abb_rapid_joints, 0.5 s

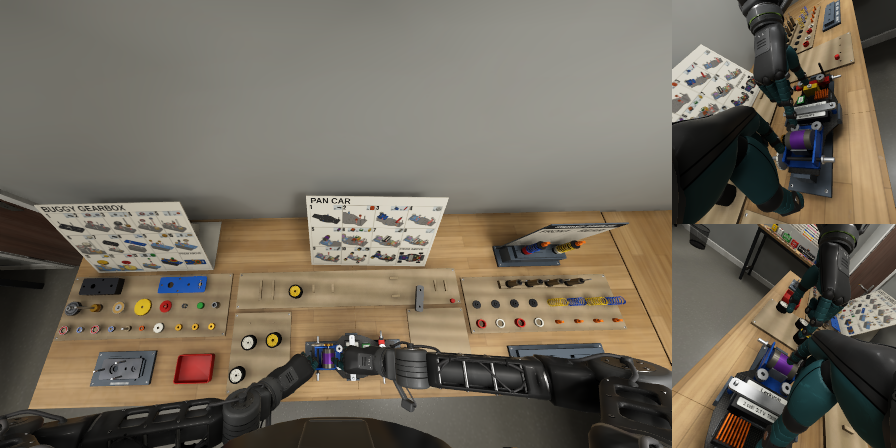R joints 16 54 -94 126 14 -31 0, 101 -52 88, 0 6 -100, 3 100 6, 71, tips 15 -12 123, 17 106 124, 6 43 78, -10 40 66. L joints -8 60 -83 134 -29 -44 47, 80 93 111, 0 0 -100, -58 82 0, 37, tips 15 -11 124, 15 -83 125, 6 -44 74, -10 -40 66. Torso joints 657. Base. Head 0 69. Camera 216 0 887, 36 0 -93, 0 -100 0
T_ROB_R: MoveAbsJ [15.8,54.0,-94.1,125.9,13.7,-31.3,-0.4], vmax, fine, tool0;
T_ROB_R: g_MoveTo 71.1;
T_ROB_R: Set_thumb [15.0,-11.6,123.2];
T_ROB_R: Set_index [16.5,105.6,123.9];
T_ROB_R: Set_middle [5.6,43.3,77.7];
T_ROB_R: Set_ring [-9.8,40.1,65.7];
T_ROB_L: MoveAbsJ [-8.1,60.2,-83.0,133.9,-29.4,-44.4,47.0], vmax, fine, tool0;
T_ROB_L: g_MoveTo 36.6;
T_ROB_L: Set_thumb [14.6,-11.5,124.4];
T_ROB_L: Set_index [14.7,-82.6,125.5];
T_ROB_L: Set_middle [6.2,-43.5,74.0];
T_ROB_L: Set_ring [-9.7,-40.1,65.7];
Set_torso [657.3];
Set_base [0.0,0.0,0.0];
Set_head [-0.1,68.8];

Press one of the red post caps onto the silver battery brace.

T_ROB_R: MoveAbsJ [3.1,62.5,-85.1,131.2,-0.4,-29.4,12.5], vmax, fine, tool0;
T_ROB_R: g_MoveTo 49.9;
T_ROB_R: Set_thumb [15.0,4.5,124.8];
T_ROB_R: Set_index [14.9,89.5,125.7];
T_ROB_R: Set_middle [6.2,43.9,74.7];
T_ROB_R: Set_ring [-9.8,40.1,65.8];
T_ROB_L: Set_thumb [14.6,-11.7,124.4];
T_ROB_L: Set_index [14.8,-82.8,125.5];
T_ROB_L: Set_middle [6.3,-43.7,74.1];
T_ROB_L: Set_ring [-9.8,-40.0,65.8];
Set_head [-0.3,68.8];
